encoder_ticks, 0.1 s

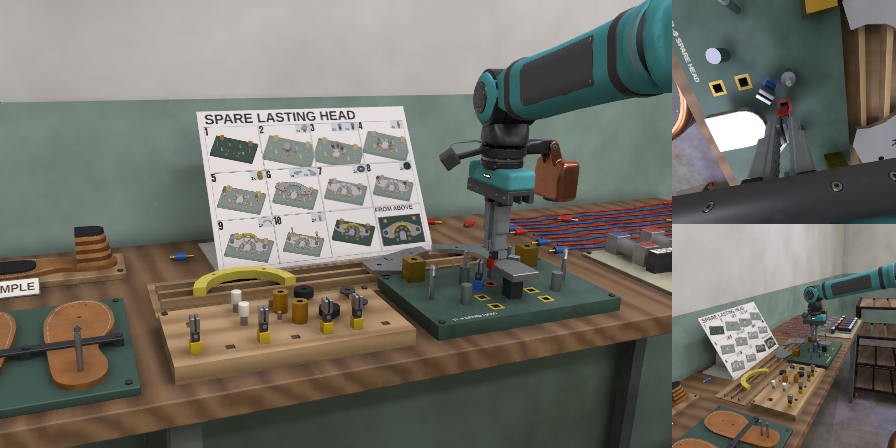R joints 66 8 96 0 76 79, 335 -615 69, 0 0 -100, 57 -82 0, 10. Base. Camera 348 403 379, 23 -93 -28, -97 -24 2
2799,2138,3135,2050,2918,2946,10,0,0,2048

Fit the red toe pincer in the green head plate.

2800,2140,3138,2050,2913,2945,0,0,0,2048
